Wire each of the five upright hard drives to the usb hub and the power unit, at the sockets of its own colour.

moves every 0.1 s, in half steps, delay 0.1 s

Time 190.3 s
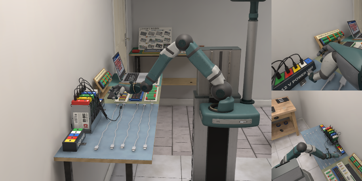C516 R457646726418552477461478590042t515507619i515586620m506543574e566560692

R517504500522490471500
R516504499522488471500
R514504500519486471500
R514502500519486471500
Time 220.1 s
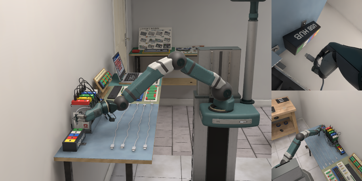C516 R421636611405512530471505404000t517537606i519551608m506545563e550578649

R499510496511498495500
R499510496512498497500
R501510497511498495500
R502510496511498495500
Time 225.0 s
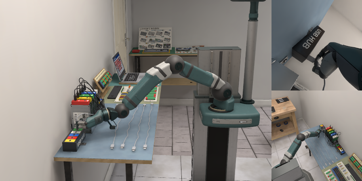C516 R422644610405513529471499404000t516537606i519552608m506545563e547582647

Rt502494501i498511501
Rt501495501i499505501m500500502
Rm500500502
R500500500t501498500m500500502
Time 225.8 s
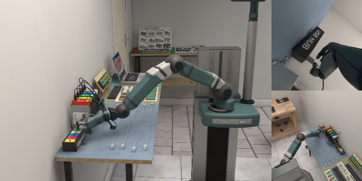C516 R423645610405513529471500404009t517529606i518563608m506543573e547582647

R543488488499496498500t500502500
R546482486500496500500t499499500i500502500
R538484489494498494500
R527494489487500487500
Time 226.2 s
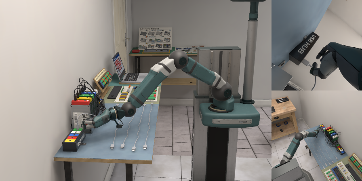C516 R432643607404514526474500404008t518530606i518564608m506543574e552575647

R519500489482502481500
R518498488479502476500
R521498488477504472500
R521498488475506471500
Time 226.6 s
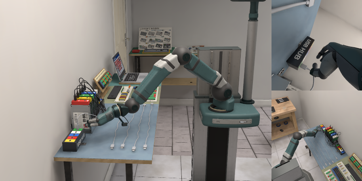C516 R437642605408530524472491404011t517529606i518565608m506543574e556571647

R518500491477506472500
R515498490477508472500
R515498490478510471500
R517498489478510471500
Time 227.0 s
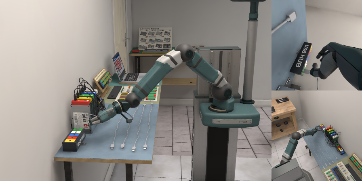C516 R442643602417552521464481409011t517528606i518565608m506543574e559567648

R517500489479510473500
R515500490479512473500
R513500491478514474500
R513500491479514473500
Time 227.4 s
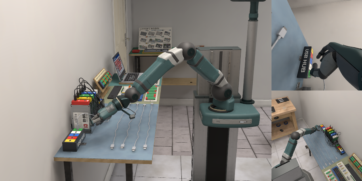C516 R446644600432571517452475416011t517528606i518565608m506543574e561565648

R512500489479514473500
R513502491479516473500
R513504491480516475500
R513502491482518473500
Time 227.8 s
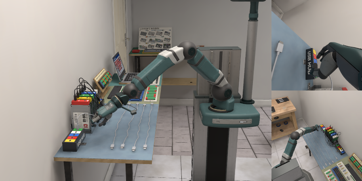C516 R449645598450586511438473426011t517528606i518565608m506543574e562564648

R513504491482518473500
R513504491483520475500
R514506493483520475500
R513506491483522475500
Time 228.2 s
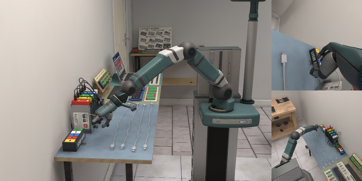C516 R453646596469595505424478439011t517528606i518565608m506543574e562565648

R513508491485522474500
R513510491486522476500
R516514492486522476500
R516514492487522477500
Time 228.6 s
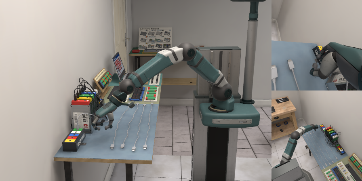C516 R456648594488599496411487455011t517528606i518565608m506543574e561566647

R512514492489520481500
R507510496493514486500
R505508497497508492500
R503506498497506495500
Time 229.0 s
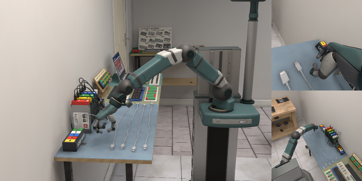C516 R460651592501599489405498469011t517528606i518565608m506543574e560568646

hold
hold
hold
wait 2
R509502499497504499500t500501500i500499500
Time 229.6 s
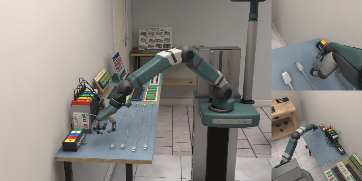C516 R460652592503599488404500472011t517528606i518565608m506543574e559568646

R519504499493508497500t500503499i500497499m500500499
R529510500488514496500t500501499i500498499m500501500
R533518499483520497500t500503499i500497499m500500499
R528536498486514497500t500500501i500500501m500500501
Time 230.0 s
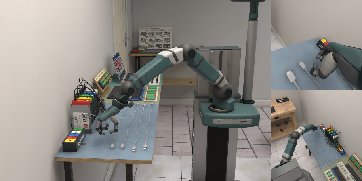C516 R464653591504598482402500478008t517530606i518563607m506543573e561566646

R518548498t500500501i500501501m500500501
R508548497
R502538499
R501530502
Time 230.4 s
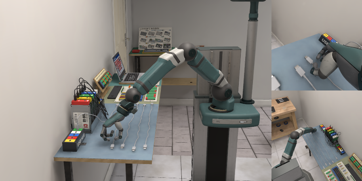C516 R468662591504597476401500484008t517531607i518564608m506543574e562566645

R500524500
R500514500
hold
hold
